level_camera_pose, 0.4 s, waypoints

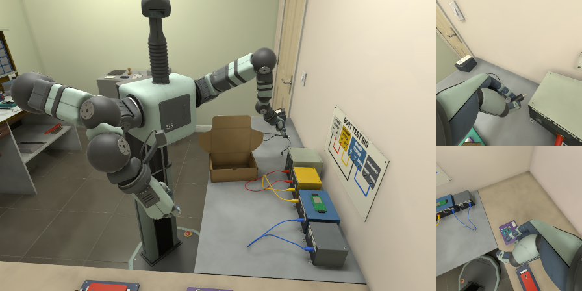R -98 404 457, 17 67 72, 50 57 -65, 13, tips 12 22 104, 12 59 105, 5 36 62, -8 34 56. L 340 593 1167, 40 85 -34, -48 -12 -87, 2, tips 13 -28 105, 14 -49 106, 5 -37 57, -8 -35 51. Base. Camera 788, 1 49 87, 100 -1 0
R475601364517567572550557435013t500500500i500500500m500500500r500500500 L585648542540585466452488413002t500500500i500500500m500500500r500500500 B500500500

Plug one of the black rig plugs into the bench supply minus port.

L572681530550585482494483402000t501495499i501505499
